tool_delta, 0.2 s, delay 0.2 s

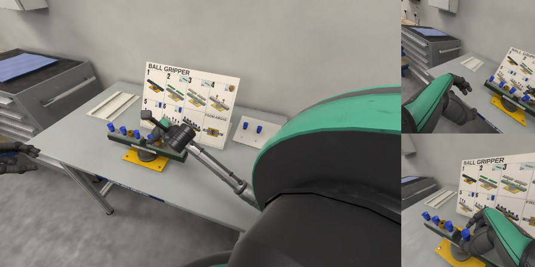R -172 446 439, -68 72 13, 15 -3 99, 19, tips 16 23 125, 15 70 126, 7 43 72, -10 41 63, -21 39 57. L -455 384 283, 66 64 39, 51 0 -86, 40, tips 15 -19 124, 24 -75 125, 7 -74 125, -10 -40 66, -22 -39 59. Base. Head -42 43. Camera 567, 1 70 72, 100 -2 0

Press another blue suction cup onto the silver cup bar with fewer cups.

R494508447499500501499t499501500i500500500m500501502r500500503l500500502 L500500500500500500501t500500500i500500500m500500500r500500500l500500500 B500500500 E501500
